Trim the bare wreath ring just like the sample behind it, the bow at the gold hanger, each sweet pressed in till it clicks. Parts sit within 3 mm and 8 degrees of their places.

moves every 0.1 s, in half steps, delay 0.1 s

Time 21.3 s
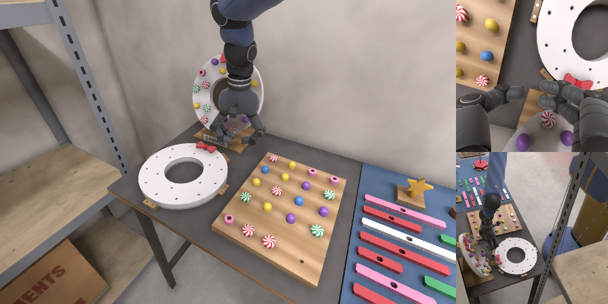C539 R509600384500600500404500527020t500478656i515521658m485521658e552463297

R592498475500478500500m500504502
R584500477500478500500i500502501e556514470
R573500482500478500500e548522474
R555504486500480498500e529514484
R535504491500486498500e511504493
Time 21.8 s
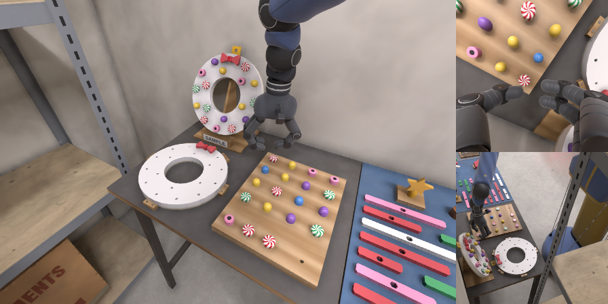C539 R531601378499600500400499506028t500474659i515524660m485524660e567462288

R514502495500492498500
R502498498
R498498498500500500500
hold
R498500498
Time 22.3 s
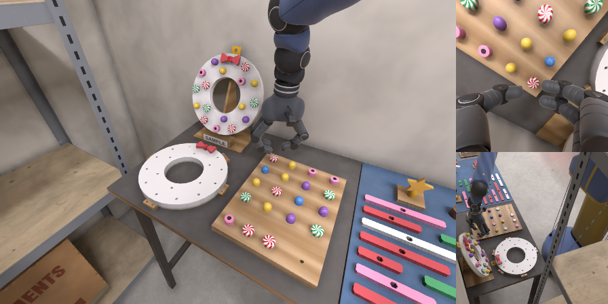C539 R535602377500600500400500500028t500474659i515524660m485524660e569461286

R496514498
R496530500
R496536500
R496532498
R498522498
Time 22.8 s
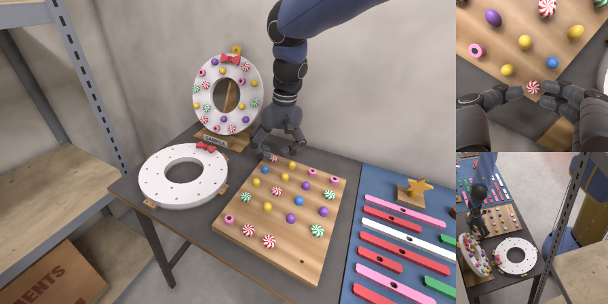C539 R534608377500600500400500500028t500474659i515524660m485524660e569465287

R500514498e500530504
R498506498e502526502
hold
hold
Rt500506500i500496500m500496500
Ri500495500m500495500
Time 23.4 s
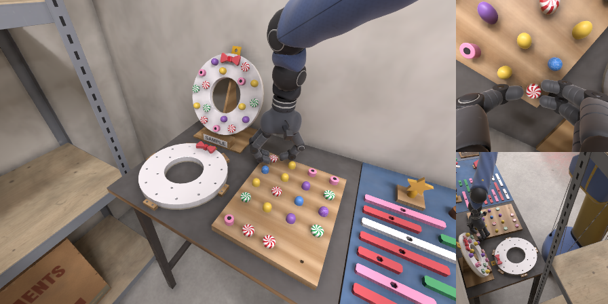C539 R534611377500600500400500500028t500474659i515524660m485524660e569470288

Rt500506500i500495500m500495500
Ri500495500m500495500
Rt500498500i500498500m500499500
Rt500503497i500496498m500496498
Rt500509494i500493496m500492496
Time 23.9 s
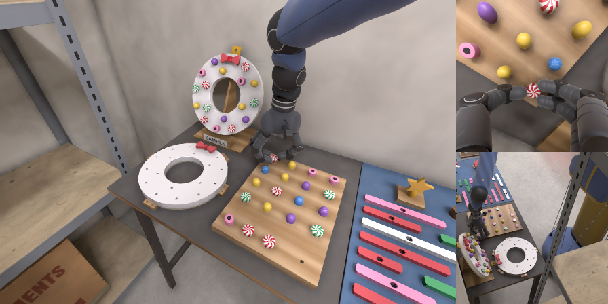C539 R534611377500600500400500500017t500479659i515519661m485519661e569469288

Rt500510494i500492495m500491495
R498496498t500510495i500491495m500490495
R498488498t500510496i500491496
R498478500
R498468500t500509496
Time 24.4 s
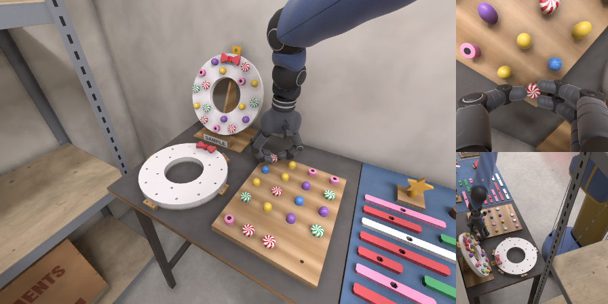C539 R534611377500600500400500500016t500480658i515518660m485519660e569469287

R496462498m500491496
R482458499t500508496i500492496
R464460501
R440468503e469486518
R422476502t500507497e460492525
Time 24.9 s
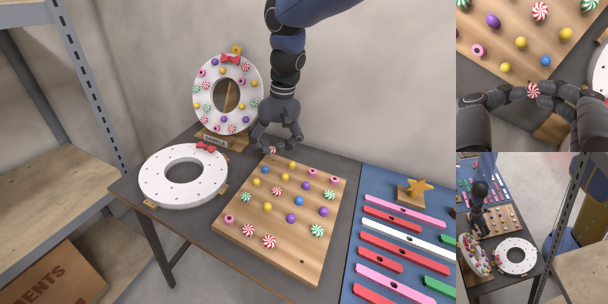C539 R531601377500600501400500501016t500480658i515518660m485519660e569464287

R404484504498500500500m500492496e456502528
R396492504e448508532
R392498505i500493496e443512535
R390498505500500502500e444514532
R392498505e440516533
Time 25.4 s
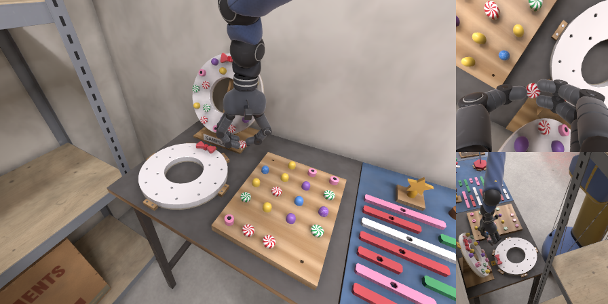C539 R506598379500600500400500501016t500480658i515518660m485518660e557462294

R394496504e436516533
R392498505e434516531
R392498505e434516529
R390498505e428520530
R392496505500500502500e426516528
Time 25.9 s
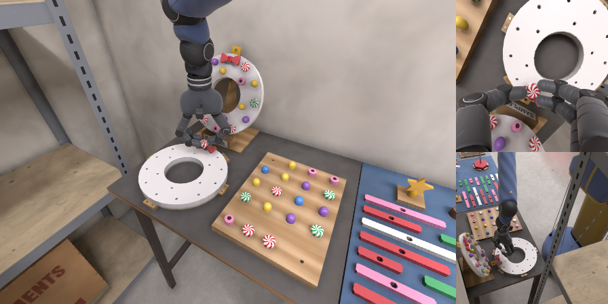C539 R478598380499600500400499501016t500480658i515518660m485518660e540465302

R402502502e432516523
R418502502
R438504503
R458506501
R478502500502500502500
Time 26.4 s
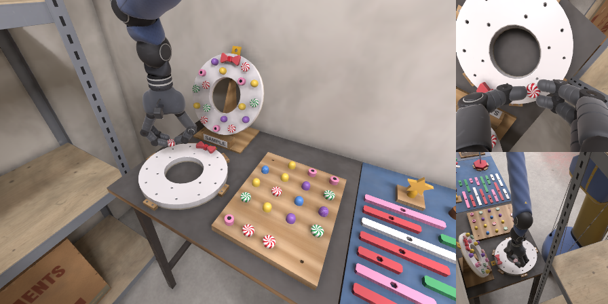C539 R454599382498600500400498501016t500480658i515518660m485518660e524468308

hold
hold
R500498498
R500502498
R502514494
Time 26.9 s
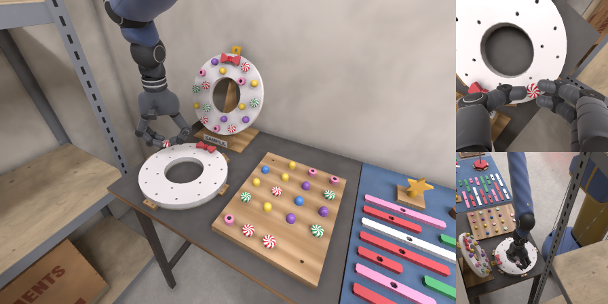C539 R452600382498600500400498501016t500480658i515518660m485518660e523469308

R503526490
R503528490
R504526494
R500524498
R498524498
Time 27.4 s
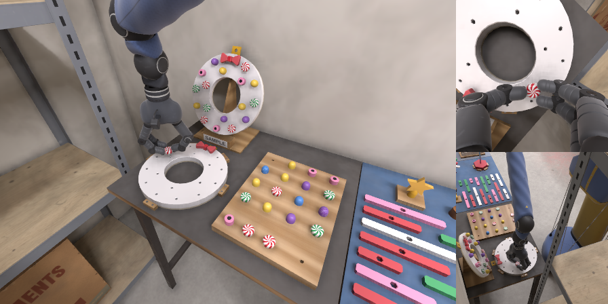C539 R453606380498600500400498501016t500480658i515518660m485518660e524473309

R498514498
hold
hold
Rt500506497m500492495
R498500498
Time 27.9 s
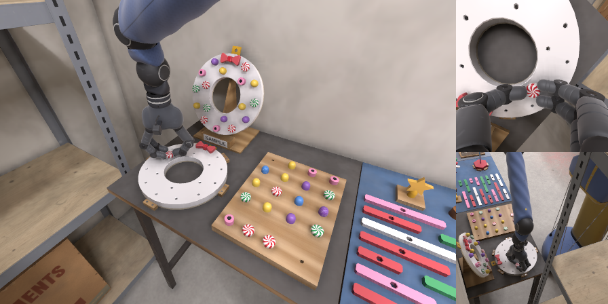C539 R453609380497600500400497501016t500480658i515518660m485518660e524476309

R498506498
R498514498
R500520498t500508497i500493496e486512503
R500526498t500510497i500491496m500490495e486516503
R500526498t500513494i500488495m500488495e492520503
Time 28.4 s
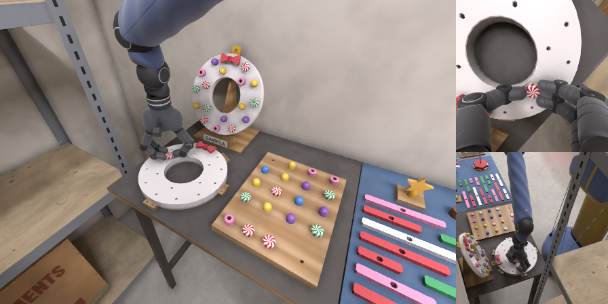C539 R453611380498600501400498501016t500480657i515518659m485519659e523476309

Rt500516493i500486494m500485494e492524503
Ri500485494
Rt500516493
Rt500512495i500489496m500488496
R500514498t500504499i500496499m500496499
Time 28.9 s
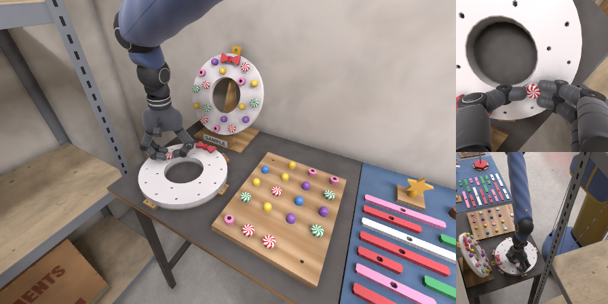C539 R453611380497600501400497501016t500480656i515519659m485519659e522476309

R500506498t500499500i500501500m500501500
R500504498t500497500i500502500m500502500
Rt500496501i500503500m500503500
R498496498t500496501i500503500m500503500
R498488496t500498500
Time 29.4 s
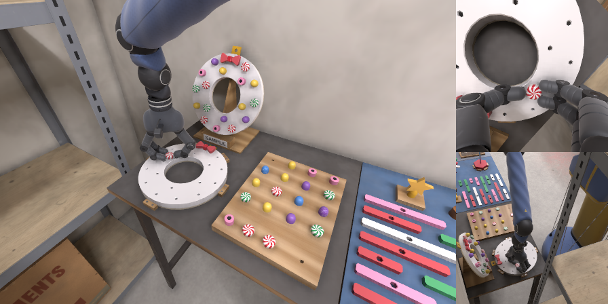C539 R453612380497600500400497501022t500477656i515521659m485521659e523477309

R498480496i500502500m500502500
R498472498t500499501
R498468500i500501501m500501501
R502466498t500500502i500501501
R514468497t500502500i500499500m500499500
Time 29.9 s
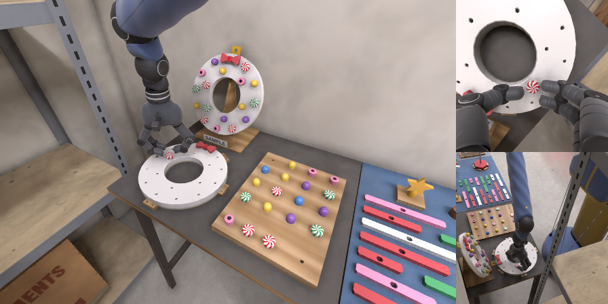C539 R453606380498600501400498501026t500475657i515524660m485524660e524473309

R532472495t500501501i500498500m500498500
R554478492498500498500t500502499m500498499e533482489
R575484490t500504499i500497499m500497499e547482484
R589490489t500500501i500500501m500499500e564484477
R601496486i500500501m500500501
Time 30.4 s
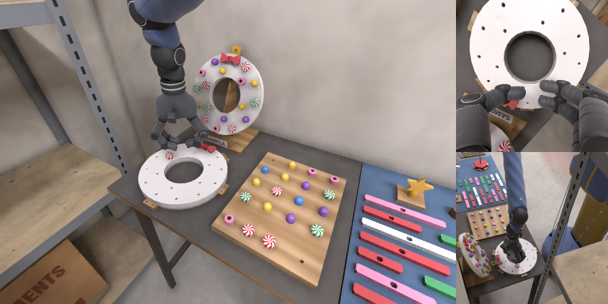C539 R467600379498600500400498501020t500479657i515521659m485521659e533467306

R605496486t500498501
R605498486
R603498488500500498500e564492469
R601498486e558490469
R603498486e560496467
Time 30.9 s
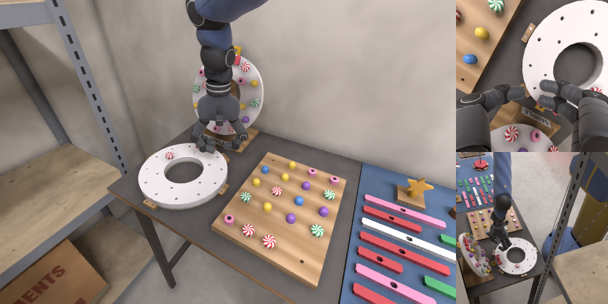C539 R495600375499600500400499501023t500477659i515522661m485522660e552464297

R603496488e558500467
R603498488e552496468
R603498488500500498500
R603496486
R601496486
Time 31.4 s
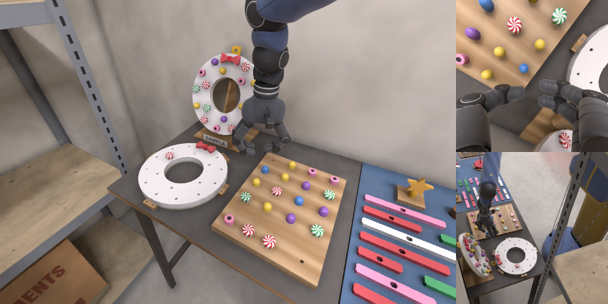C539 R524600372499600500400499501023t500477659i515522661m485522660e568462287

R591500487e536500473
R577504490
R558506493
R540506495
R518502497
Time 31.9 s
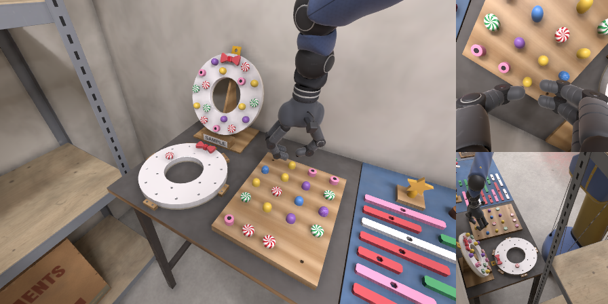C539 R545602369499600500400499501023t500477659i515522661m485522660e579461279

hold
hold
R498498498500500498500
R498500498
R500514498
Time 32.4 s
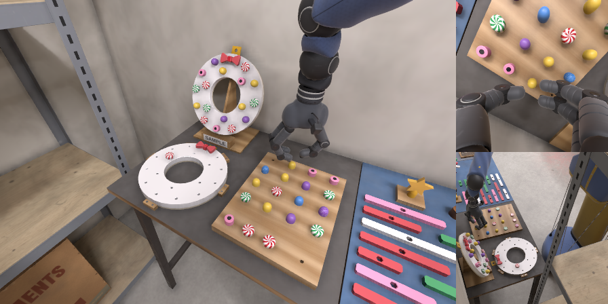C539 R547602369500600500400500501023t500477659i515522661m485522660e580461278

R500530500
R500536500
R498530500
R498522498
R498516496
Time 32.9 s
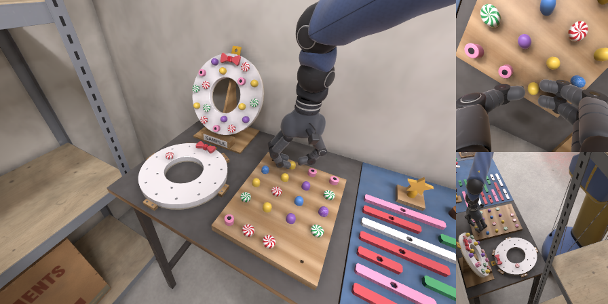C539 R547610369500600500400500501023t500477659i515522661m485522660e579467280

R498506498
hold
hold
Rt500505500i500494500m500495500
hold
Rt500505500i500494500m500495500
